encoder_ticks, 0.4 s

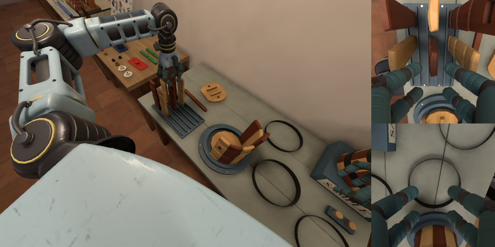R joints 90 87 -83 125 94 -95 -133, 370 -338 242, 0 0 -100, -99 13 0, 35, tips 19 -26 131, 19 26 131, -19 26 131, -19 -26 131. L joints 103 67 -100 101 -84 91 17, 469 332 244, 0 -1 -100, 96 -29 0, 26, tips 19 21 131, 19 -21 131, -19 -21 131, -19 21 131. Torso joints 703. Base. Head 32 59. Camera 110 36 627, 43 27 -86, 52 -85 0
3068,3032,1099,3475,3115,967,532,35,19,-26,131,19,26,131,-19,26,131,-19,-26,131,3224,2814,908,3201,1090,3083,2237,26,19,21,131,19,-21,131,-19,-21,131,-19,21,131,703,0,0,2048,2407,2723

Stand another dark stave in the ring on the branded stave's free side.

3068,3032,1099,3475,3114,967,533,36,19,-26,131,19,26,131,-19,26,131,-19,-26,131,3222,2819,908,3182,1081,3083,2213,26,19,21,131,19,-21,131,-19,-21,131,-19,21,131,703,0,0,2048,2407,2723
